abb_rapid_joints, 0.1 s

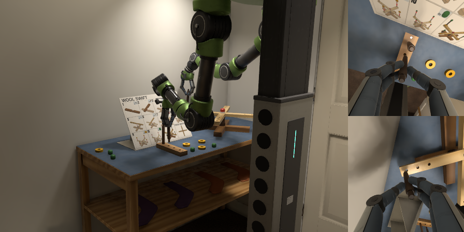R joints 11 50 56 21 -73 147, 784 -314 1036, -2 -1 -100, -92 -39 2, 4, tips 0 -9 145, 12 13 147, -12 13 147. L joints -8 4 113 37 -97 124, 482 95 944, -1 0 -100, 25 -97 0, 5, tips 0 9 145, 12 -13 147, -12 -12 147. Torso joints 677. Base. Camera -796 1159 1351, 74 -64 -21, -65 -76 0
T_ROB_R: MoveAbsJ [10.5,50.0,55.6,21.1,-73.0,146.6], vmax, fine, tool0;
T_ROB_R: g_MoveTo 4.4;
T_ROB_R: Set_thumb [0.0,-8.6,145.2];
T_ROB_R: Set_index [11.5,13.2,147.4];
T_ROB_R: Set_middle [-11.5,12.6,147.3];
T_ROB_L: MoveAbsJ [-8.4,4.0,112.8,36.7,-96.9,124.3], vmax, fine, tool0;
T_ROB_L: g_MoveTo 4.5;
T_ROB_L: Set_thumb [0.0,9.0,145.4];
T_ROB_L: Set_index [11.5,-12.9,146.9];
T_ROB_L: Set_middle [-11.5,-12.3,146.7];
Set_torso [677.3];
Set_base [0.0,0.0,0.0];

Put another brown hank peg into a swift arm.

T_ROB_R: MoveAbsJ [10.0,53.2,48.1,19.5,-72.0,146.4], vmax, fine, tool0;
T_ROB_R: g_MoveTo 0.0;
T_ROB_R: Set_thumb [0.0,-1.1,141.8];
T_ROB_R: Set_index [11.5,7.0,145.2];
T_ROB_R: Set_middle [-11.5,6.8,145.2];
T_ROB_L: g_MoveTo 0.0;
T_ROB_L: Set_thumb [0.0,1.5,142.6];
T_ROB_L: Set_index [11.5,-5.8,144.2];
T_ROB_L: Set_middle [-11.5,-6.8,144.8];
